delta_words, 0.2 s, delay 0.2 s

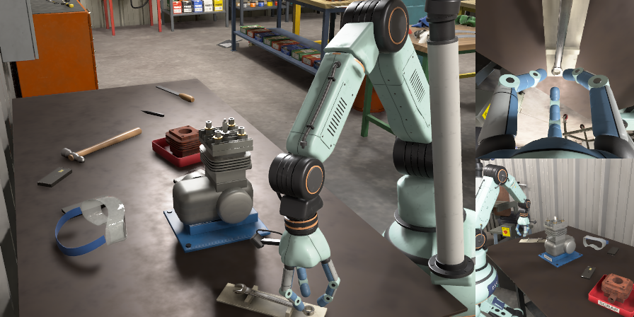R 132 658 818, 13 99 -6, 78 -6 62, 31, tips 0 -23 147, 20 12 146, -20 12 147. Base. Camera 711, 0 41 91, 100 0 0

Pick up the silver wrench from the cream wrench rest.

R right 1 down 15 away 4 open 1t500500500i500500500m500500500 B500500500
